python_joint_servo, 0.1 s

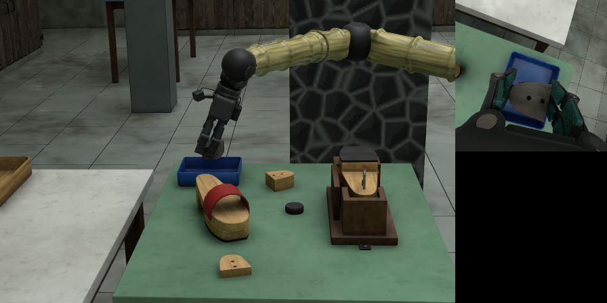R joints 100 42 84 87 -101 -77 -128, 929 -237 94, 38 -5 -92, -9 -100 2, 63. Torso joints 464. Camera 930 1662 704, -3 -95 -31, -100 4 -3
arm.servo_j([1.739, 0.728, 1.466, 1.524, -1.767, -1.347, -2.228])
arm.gripper.move(0.063)
torso.move(0.464)

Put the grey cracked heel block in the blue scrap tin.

arm.servo_j([1.719, 0.731, 1.483, 1.528, -1.783, -1.350, -2.227])
arm.gripper.move(0.054)
